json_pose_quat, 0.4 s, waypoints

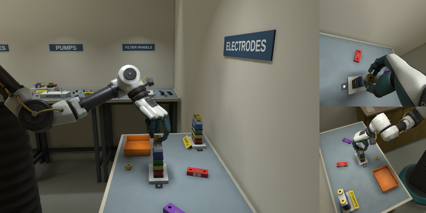R 503 -514 138, 1 1 -100, 39 -92 0, 26, tips 16 26 124, 25 68 125, 6 67 125, -10 41 58, -22 41 53. Base. Camera 110 -1108 432, 54 80 -26, 83 -56 0
{"arm": {"position": [0.503, -0.514, 0.138], "rotation": [0.001, -0.980, -0.197, -0.006], "gripper": 0.026, "thumb": [0.016, 0.026, 0.124], "index": [0.025, 0.068, 0.125], "middle": [0.006, 0.067, 0.125], "ring": [-0.010, 0.041, 0.058], "little": [-0.022, 0.041, 0.053]}, "base": [0.000, 0.000, 0.000]}

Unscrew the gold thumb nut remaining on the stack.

{"arm": {"position": [0.504, -0.513, 0.137], "rotation": [0.002, -0.978, 0.206, 0.000], "gripper": 0.028, "middle": [0.006, 0.068, 0.125], "ring": [-0.010, 0.041, 0.063], "little": [-0.021, 0.039, 0.056]}}
